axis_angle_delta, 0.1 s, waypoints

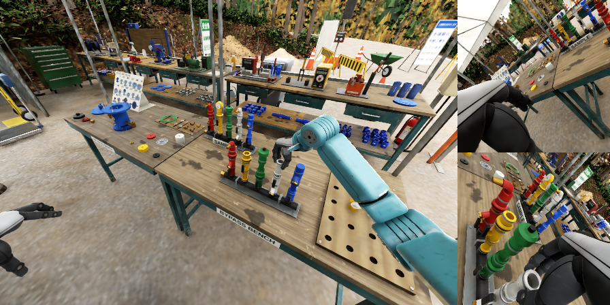R 576 -269 203, 0 0 -100, 100 8 0, 25, tips 15 27 124, 24 67 125, 6 67 125. L 373 389 229, 26 -2 -97, -96 10 -26, 96, tips 15 12 123, 21 -106 124, 4 -106 125. Base. Head -8 38. Camera 134 -12 620, 78 -11 -61, -14 -99 0

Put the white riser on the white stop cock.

right position: 0.0 0.0 -0.5; rotation: -0.99 -0.07 -0.08 0.4; gripper: 1.1; thumb: 0.0 0.6 -0.1; index: -0.1 -0.4 -0.1; middle: 0.0 -0.4 -0.1
left position: -0.1 0.0 0.0
base: 0.0 0.0 0.0
head: 0.8 -0.1
